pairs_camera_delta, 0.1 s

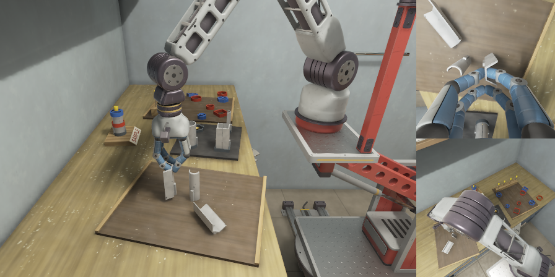R -95 68 759, -1 88 47, -100 -2 2, 0, tips 18 -6 146, 18 7 146, -18 4 146, -18 -7 146. Base. Camera 531, 1 -88 -48

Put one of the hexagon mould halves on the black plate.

position x=+7 y=-37 z=+25 rotation rx=+0.0 ry=+0.9 rz=+0.5 thumb thumb_x=+0 thumb_y=+16 thumb_z=-8 index index_x=+0 index_y=-24 index_z=-13 middle middle_x=+0 middle_y=-22 middle_z=-14 ring ring_x=+0 ring_y=+23 ring_z=-13 | base forward=+0 left=+0 turn_left=+0.0
